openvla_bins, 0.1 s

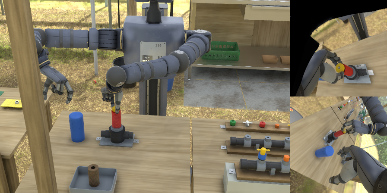R -357 8 1483, -12 97 22, 99 13 -5, 79, tips 15 -1 124, 23 94 125, 6 94 125, -10 40 66, -21 39 60. L -118 47 1497, 0 87 49, 27 47 -84, 23, tips 15 -28 124, 24 -66 125, 6 -66 124, -10 -43 56, -22 -41 51. Base. Camera 930, 0 -87 -49

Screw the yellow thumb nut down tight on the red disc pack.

128 128 128 128 128 128 210 128 128 128 128 128 128 128 128 128 128 128 128 128 128 128 128 128 128 128 128 128 24 130 134 130 129 125 129 128 126 129 128 128 128 128 128 128 128 128 128
